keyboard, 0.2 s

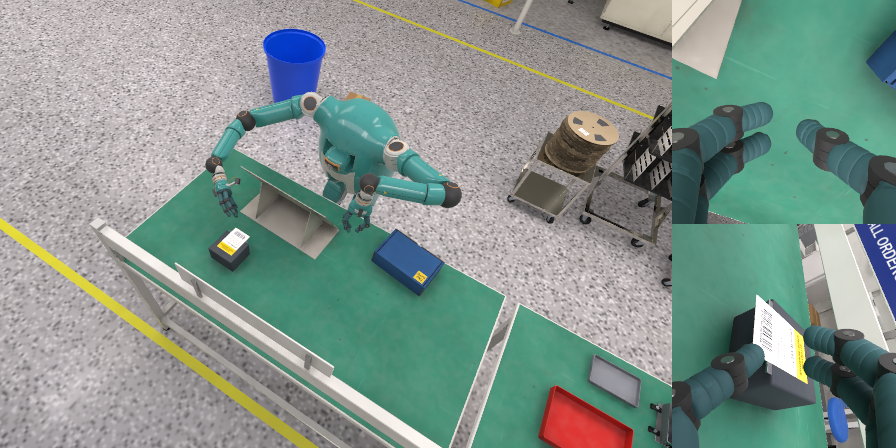R -294 1338 987, 44 28 -85, -27 -86 -42, 26, tips 0 -22 145, 12 21 146, -12 21 147. L 199 1263 892, -11 98 -16, 98 8 -17, 16, tips 0 17 146, 12 -16 146, -12 -16 147. Base. Camera 1464, 8 81 58, 99 -10 0

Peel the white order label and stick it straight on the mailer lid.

R> d10 f23 s20 x2 thumb 0 1 0 index 0 -2 0
